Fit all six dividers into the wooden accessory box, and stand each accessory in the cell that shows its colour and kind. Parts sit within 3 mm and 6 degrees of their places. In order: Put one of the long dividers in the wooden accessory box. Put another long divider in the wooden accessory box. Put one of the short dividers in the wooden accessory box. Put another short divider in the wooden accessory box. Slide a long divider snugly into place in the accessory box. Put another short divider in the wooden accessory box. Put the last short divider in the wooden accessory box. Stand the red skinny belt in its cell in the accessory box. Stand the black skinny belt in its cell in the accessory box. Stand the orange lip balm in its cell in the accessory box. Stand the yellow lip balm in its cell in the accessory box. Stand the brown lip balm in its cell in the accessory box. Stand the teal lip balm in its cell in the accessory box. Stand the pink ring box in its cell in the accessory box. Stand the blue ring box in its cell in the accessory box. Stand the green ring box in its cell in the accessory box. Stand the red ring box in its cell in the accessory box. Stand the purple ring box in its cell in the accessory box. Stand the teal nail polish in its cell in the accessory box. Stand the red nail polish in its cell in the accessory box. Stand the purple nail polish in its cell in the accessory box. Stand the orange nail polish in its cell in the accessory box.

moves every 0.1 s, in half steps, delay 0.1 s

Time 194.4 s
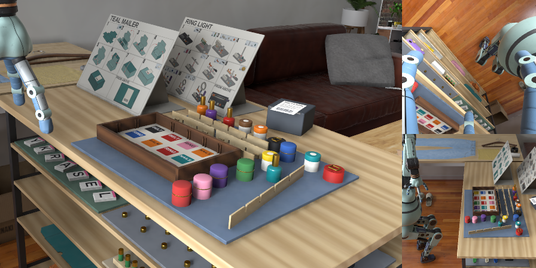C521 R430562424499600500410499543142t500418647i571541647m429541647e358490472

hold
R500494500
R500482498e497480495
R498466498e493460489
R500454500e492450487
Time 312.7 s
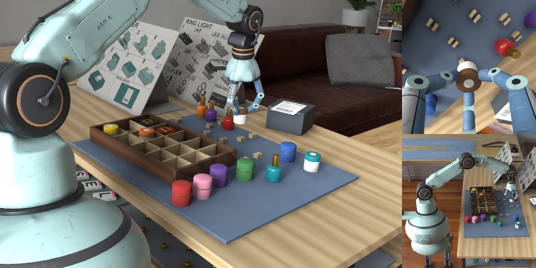C521 R534602571506599511553487584033t500475646i521512646m479512646e475511506

R460492408498478502500
R459496405498478500500
R460500408498478500500
R460504408498476502500
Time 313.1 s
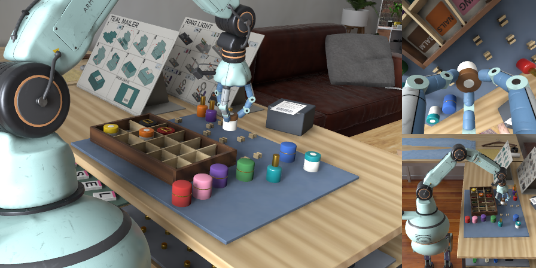C521 R525600550505599512538487592033t500475646i521512646m479512646e467494495

R464508414500478502500
R470512429500482502500
R475514446498486500500
R485514466498492500500
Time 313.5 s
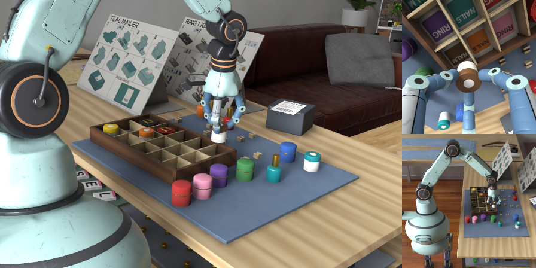C521 R518602533502599513524487596033t500475646i521512646m479512646e462485486

R492512483498496502500
R497508494
R500504498
hold
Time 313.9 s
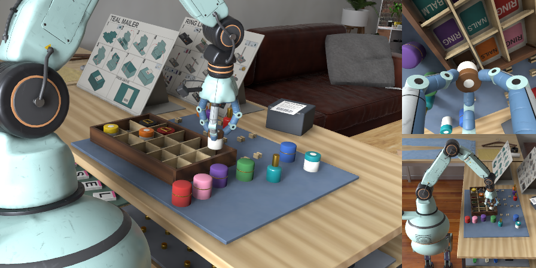C521 R516604529501599512521488597033t500475646i521512646m479512646e461483485

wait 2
R500500502498500500500
R500502502496500499500
R500506502
R500510502498500500500
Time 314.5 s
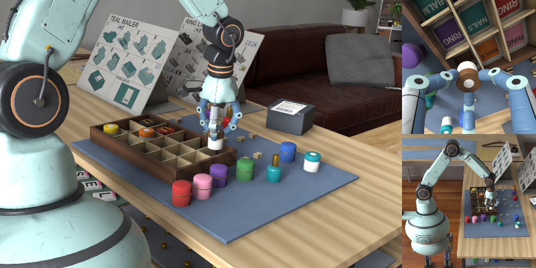C521 R517604529501599510521490597033t500475646i521512646m479512646e461484486

R500518502498500500500
R500528500498500500500
R502532500
R500528500
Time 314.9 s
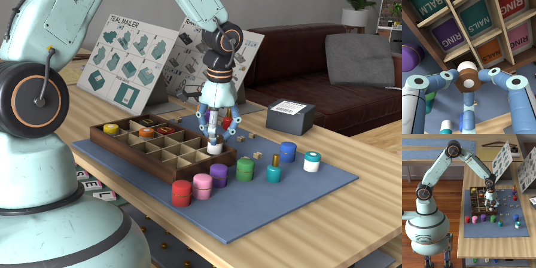C521 R516608530502600509521491597033t500475646i521512646m479512646e463486488

R500522500
R500514500t500512495i486492493m514490493
R500508500t500504498i495497498m505497498
Rt500499500i501500500m499501500
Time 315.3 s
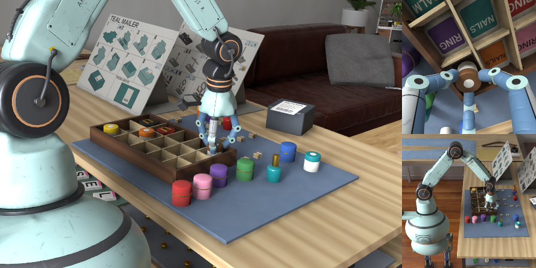C521 R517613530502600509521491597033t500475646i521512646m479512646e465488490

R500502500t500497500i503502500m498502500
Rm498501500
hold
Rm498501500
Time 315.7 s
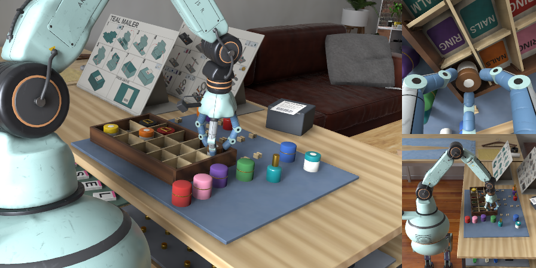C521 R517614530502600509521491597039t500471646i524514646m477513646e465488490

R500498500t500499500i501501500m498501500
R500490500i502501501
R504480501t500496501i504502501m496503501
R524472499498496500500i504502501
R553470499498492500500m497502500
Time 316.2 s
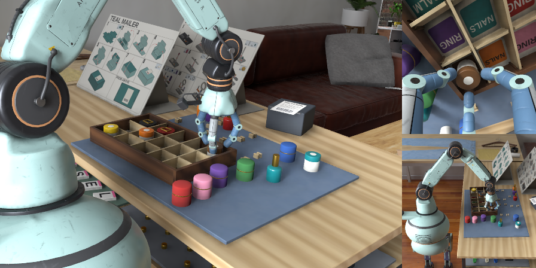C521 R517612530502600509521491597044t500470646i526515646m474515646e464487489

R583476502496488499500
R601486502496484499500t500499500
R607492503496484499500
R609496501496484499500
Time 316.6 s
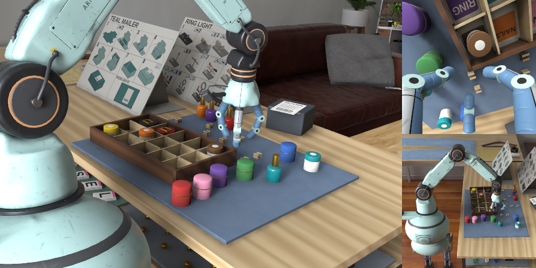C521 R533606530501600507512493599050t500467647i529516647m472517646e473492489

R611500501496482499500
R609504501496482499500
R607506503496484497500
R603508502496486497500
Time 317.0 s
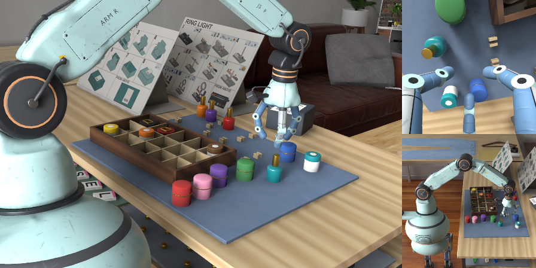C521 R557606531499600503499497600050t500466647i529516647m471517646e489505490

R585512502496488499500
R568514502498490500500
R542514502500494498500
R522512501500496498500
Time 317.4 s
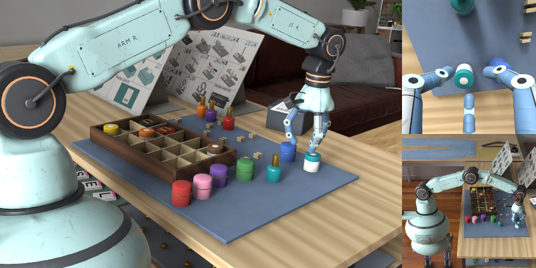C521 R576609531499600500490500599050t500466647i529516647m471517646e503525489

R508506501
R504504501500500498500
hold
hold
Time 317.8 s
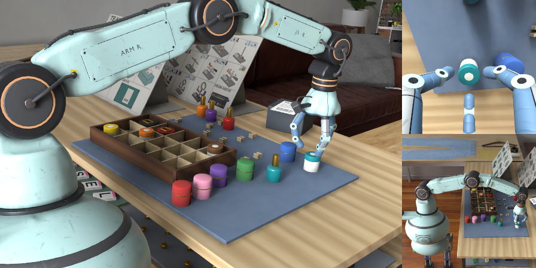C521 R579611531499600500488500599050t500466647i529516647m471517646e505529489

hold
R500510502
R501518504t500505500i495497500m504498500
R502520502
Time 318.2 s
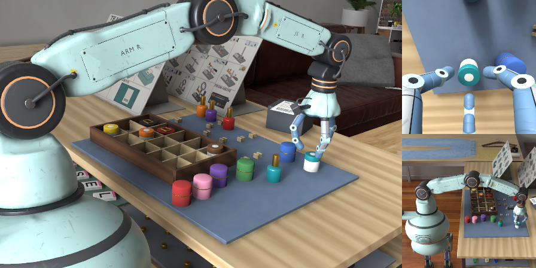C521 R579612531500600500488500599050t500466647i529516647m471517646e505530489

R500516500t500505500i495497500m504498500
R500512500498498500500t500505500i495497500m504497500
Rt500505500
R500502502500500500500t500501500i499500500m501499500
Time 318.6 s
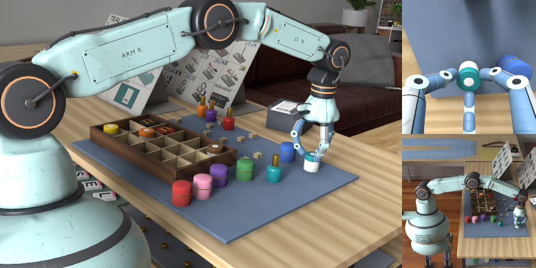C521 R579615531500600499487501599037t500473647i523513647m476514646e505532490

Rt500505498i493496497m505497498
R500502500t500509496i488493494m510494495
Rt500509496m511494495
Rm510495496
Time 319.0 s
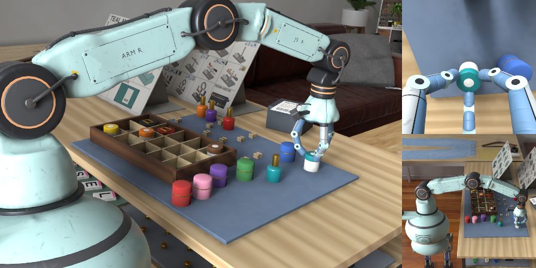C521 R579616532500600500487500599034t500475646i521512646m478513646e505532490

Rt500509497i488492495m511494496
R500498500t500510496i487492494m512493495
R498492500
R494482499
R478466495
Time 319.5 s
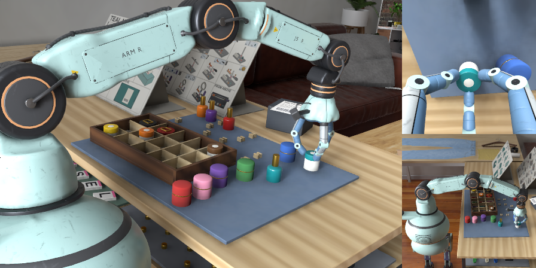C521 R579615531500600499487500599033t500475646i521512646m478513646e505532490

R461456488500502500500
R436456481t500511496i486491493m513493494
R417462476500502502500
R407470475500502502500t500512495i484490492m515491493
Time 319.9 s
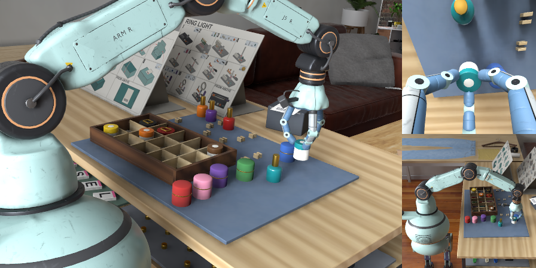C521 R568606528500600500488500599033t500475646i521512646m478513645e498516489

R405478474500502500500t500514494i482489491m517490492
R405484474t500515494
R405488472500504502500
R403490472
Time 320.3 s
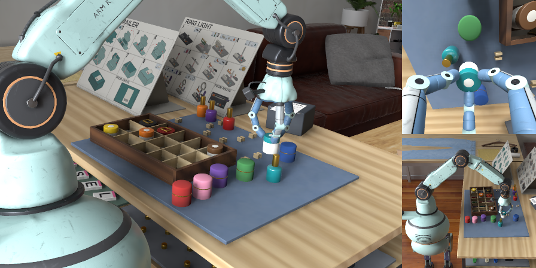C521 R547601523501600501490499599033t500475646i521512646m479513645e482496486

R403492472498502502500
R405494472498502502500
R405498474500502502500
R405500474500502502500
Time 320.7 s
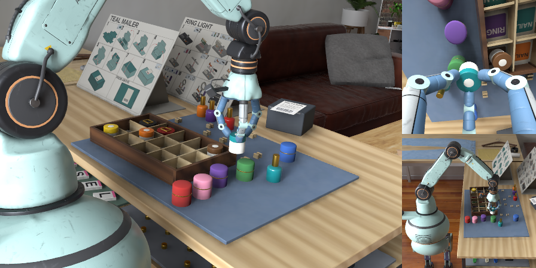C521 R526600516500600500492500600033t500476646i521512646m479513645e467484483

R405502474500502502500t500511496i485491493m513492494
R405504474t500513495i483490492m515491493
R411506475500502502500i483489491m516491492
R424508477t500514494
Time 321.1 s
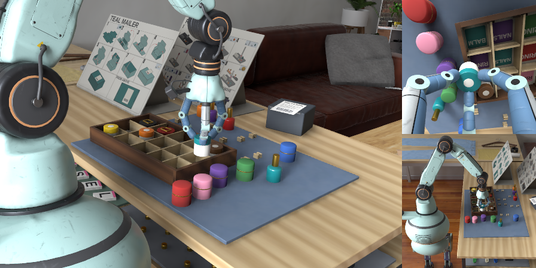C521 R505600510500600501493499600033t500475646i521512646m478513645e454477478

R444512484500502500500
R463512491
R480510495t500509497i488493495m510494496
R492506497498500502500
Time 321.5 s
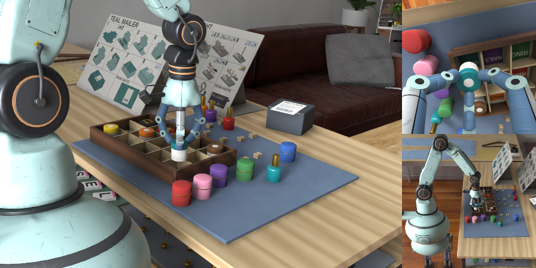C521 R494602507500600501495499600033t500475646i521512646m479513645e446474475

hold
hold
R500500502
hold
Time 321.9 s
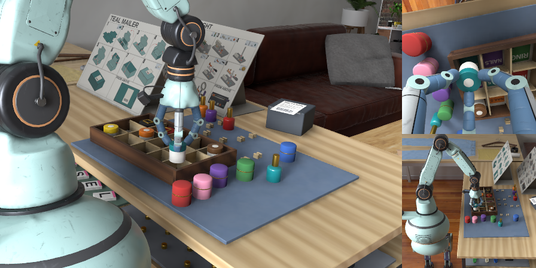C521 R494603507500600500495500600033t500475646i521512646m478513645e446474475

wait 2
R500502500
R500506500498500500500
R500510500
R502520500
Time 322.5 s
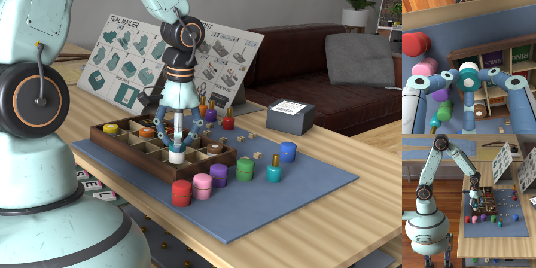C521 R493604507500600499495501600033t500475646i521512646m478513645e446474476

R500530500i489494495m509494496
R500532500
R500528500
R500522500
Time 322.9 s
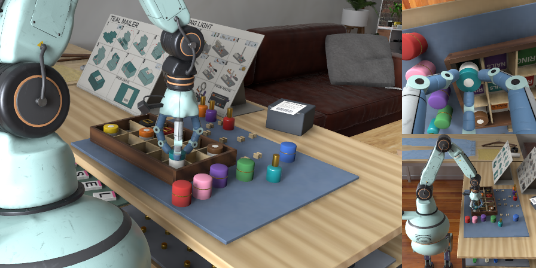C521 R494609507500600499495501600033t500475646i521512646m478512645e449477479

R500514500t500507497i492495496m507496497
R500508500t500502499i497498499m503499499
R500504500t500499500i501500500m499500500
Rt500497500i503502500m497501500
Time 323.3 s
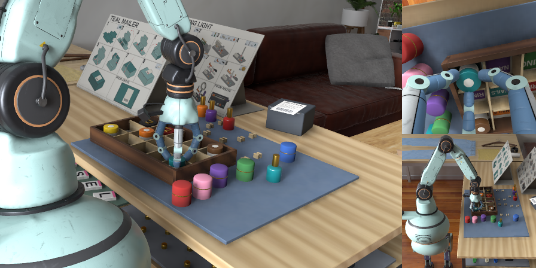C521 R494613507500600499495501600034t500475646i521512646m478513646e451478481

Rt500497500m497501500
R500500500i502501500m498501500
R498496500t500498500i502501500m500501500
Ri502501500
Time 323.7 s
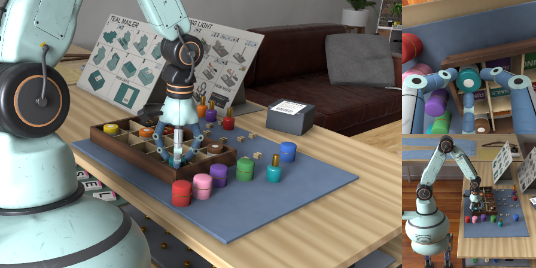C521 R494613507500600499495501600041t500471646i524514646m475514646e451478481

Rm500500501
hold
Rm499500500
R500498500m499501500
R500490500
R503480496t500495500i504502500m496503500
